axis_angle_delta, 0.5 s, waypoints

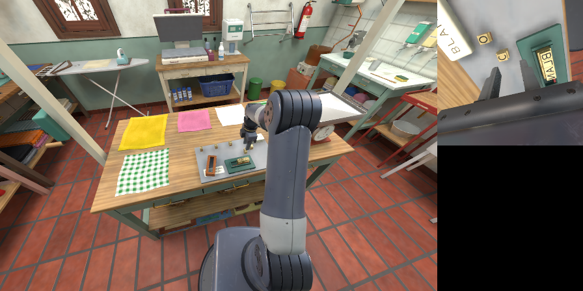R 578 29 95, 0 0 -100, -98 -20 0, 35. Base. Camera 21 158 699, 67 3 -74, 5 -100 0

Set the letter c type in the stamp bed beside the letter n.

position: 1.7 -0.9 -1.7; rotation: -0.22 -0.53 -0.82 0.4; gripper: 3.4
base: 0.0 0.0 0.0
